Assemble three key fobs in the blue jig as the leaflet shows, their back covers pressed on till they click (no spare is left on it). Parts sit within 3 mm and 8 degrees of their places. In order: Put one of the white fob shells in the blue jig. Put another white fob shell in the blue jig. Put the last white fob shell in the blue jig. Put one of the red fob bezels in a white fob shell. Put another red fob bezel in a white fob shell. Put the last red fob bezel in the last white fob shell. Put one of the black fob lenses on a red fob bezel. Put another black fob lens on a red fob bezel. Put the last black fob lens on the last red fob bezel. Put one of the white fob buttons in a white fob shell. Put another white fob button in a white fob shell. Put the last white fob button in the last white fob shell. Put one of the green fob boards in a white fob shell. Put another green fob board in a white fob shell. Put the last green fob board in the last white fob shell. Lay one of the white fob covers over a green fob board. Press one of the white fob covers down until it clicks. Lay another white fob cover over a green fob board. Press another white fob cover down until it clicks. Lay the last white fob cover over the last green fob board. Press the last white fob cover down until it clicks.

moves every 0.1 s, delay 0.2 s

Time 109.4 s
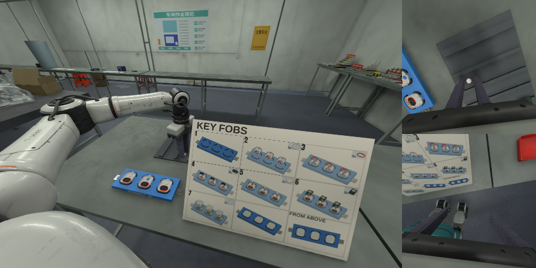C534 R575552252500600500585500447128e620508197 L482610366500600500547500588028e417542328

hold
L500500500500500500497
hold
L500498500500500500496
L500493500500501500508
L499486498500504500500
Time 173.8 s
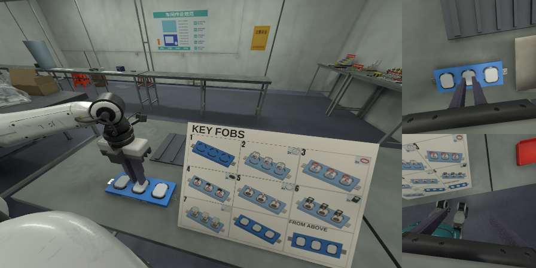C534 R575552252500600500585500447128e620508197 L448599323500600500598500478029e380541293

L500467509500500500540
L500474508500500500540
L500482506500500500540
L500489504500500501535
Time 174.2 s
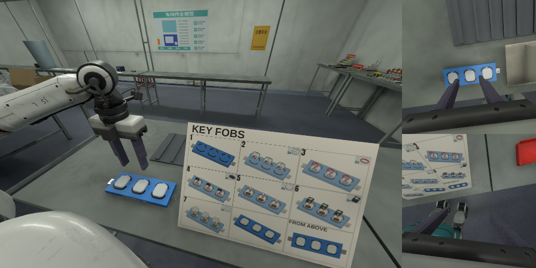C534 R575552252500600500585500447128e620508197 L448583326500600500598500478072e382541298

hold
hold
L500500500
hold
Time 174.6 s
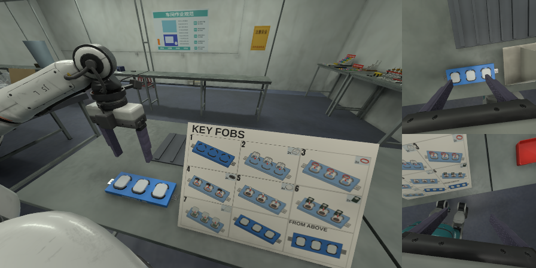C534 R575552252500600500585500447128e620508197 L448578328500600500598500478109e385540301

hold
hold
hold
hold
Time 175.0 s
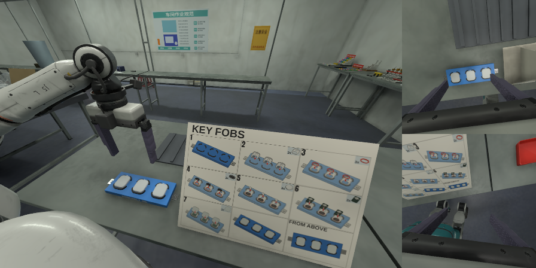C534 R575552252500600500585500447128e620508197 L448578328500600500598500478128e385540301

hold
hold
hold
hold
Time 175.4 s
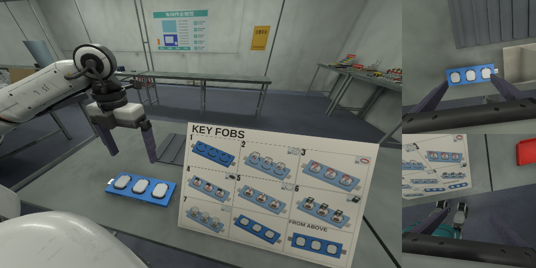C534 R575552252500600500585500447128e620508197 L448578328500600500598500478128e385540301

done
